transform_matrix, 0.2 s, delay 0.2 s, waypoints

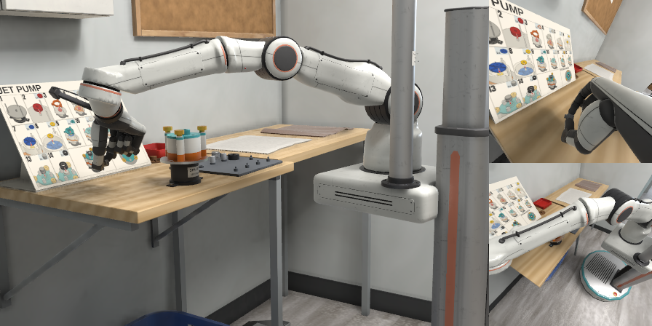R 517 593 911, 36 0 -93, 50 -84 19, 1, tips 25 50 155, 26 80 156, 9 64 89, -14 61 79, -31 59 72. Base. Camera -777 1357 1174, 71 -68 -18, -70 -72 -2
matrix: 0.785 0.504 0.361 0.517 0.540 -0.842 0.003 0.593 0.305 0.192 -0.933 0.911; gripper: 0.001; thumb: 0.025 0.050 0.155; index: 0.026 0.080 0.156; middle: 0.009 0.064 0.089; ring: -0.014 0.061 0.079; little: -0.031 0.059 0.072
base: 0.000 0.000 0.000

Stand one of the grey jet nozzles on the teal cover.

matrix: 0.616 0.736 0.282 0.512 0.784 -0.607 -0.131 0.594 0.075 0.302 -0.950 0.911; gripper: 0.000; thumb: 0.025 0.054 0.152; index: 0.027 0.076 0.154; ring: -0.015 0.060 0.079; little: -0.030 0.059 0.073
base: 0.000 0.000 -0.001
